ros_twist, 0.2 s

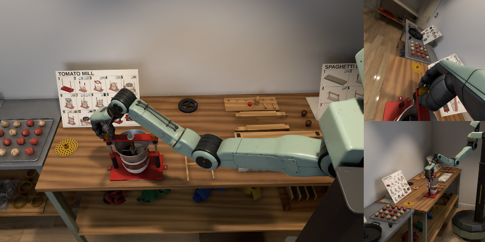R 360 763 1042, 0 1 -100, 46 89 0, 19, tips 17 35 148, 32 71 150, 8 74 150, -13 51 67. Base. Camera -423 375 1948, 70 7 -72, 8 -100 -2

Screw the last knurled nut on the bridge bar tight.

twist: {linear: {x: 0.002, y: 0.000, z: -0.005}, angular: {x: 0.01, y: 0.00, z: -0.58}}
gripper: {position: 0.004}
thumb: {thumb_x: 0.000, thumb_y: 0.000, thumb_z: 0.000}
index: {index_x: 0.000, index_y: 0.000, index_z: 0.000}
middle: {middle_x: 0.000, middle_y: 0.000, middle_z: 0.000}
ring: {ring_x: 0.000, ring_y: 0.000, ring_z: 0.000}
cmd_vel: {linear: {x: 0.000, y: 0.000}, angular: {z: 0.00}}
